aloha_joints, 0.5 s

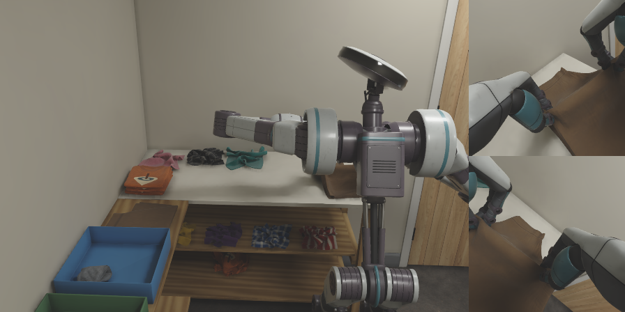R joints 58 42 -41 131 28 -89 46, 625 -126 906, 6 0 -100, 98 17 6, 3, tips 22 38 153, 30 59 154, 7 63 156. L joints 107 47 -98 131 34 -79 88, 612 72 904, 6 0 -100, -100 7 -6, 1, tips 23 -39 153, 31 -61 154, 5 -59 154. Torso joints 445. Base. Camera -1354 394 1815, 91 6 -41, 6 -100 0
[1.860, 0.816, -1.710, 2.287, 0.593, -1.384, 1.536, 0.01, 0.023, -0.039, 0.153, 0.031, -0.061, 0.154, 0.005, -0.059, 0.154, 1.017, 0.735, -0.708, 2.279, 0.484, -1.550, 0.796, 0.02, 0.022, 0.038, 0.153, 0.030, 0.059, 0.154, 0.007, 0.063, 0.156, 0.445, 0.000, 0.000, 0.000]

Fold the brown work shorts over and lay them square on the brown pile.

[1.947, 0.832, -1.671, 2.338, 0.653, -1.434, 1.524, 0.00, 0.025, -0.073, 0.140, 0.029, -0.040, 0.145, 0.007, -0.050, 0.149, 1.106, 0.726, -0.685, 2.330, 0.525, -1.634, 0.809, 0.00, 0.025, 0.071, 0.141, 0.028, 0.039, 0.144, 0.007, 0.050, 0.149, 0.447, 0.000, 0.000, 0.000]
